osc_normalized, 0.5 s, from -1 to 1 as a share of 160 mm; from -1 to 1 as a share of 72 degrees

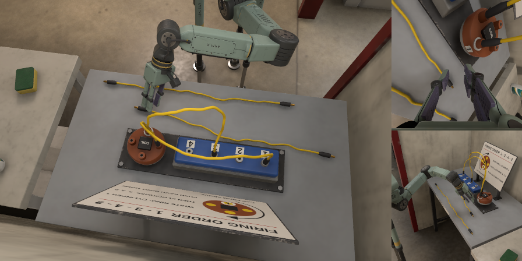R 669 -335 100, 43 -33 -84, 53 -66 54, 33. Base. Camera 1116 -191 922, -38 0 -93, 6 100 -2

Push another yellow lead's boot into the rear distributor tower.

[-0.094, -0.188, -0.104, 0.056, 0.348, 0.259, 0.45, 0.000, 0.000, 0.000]
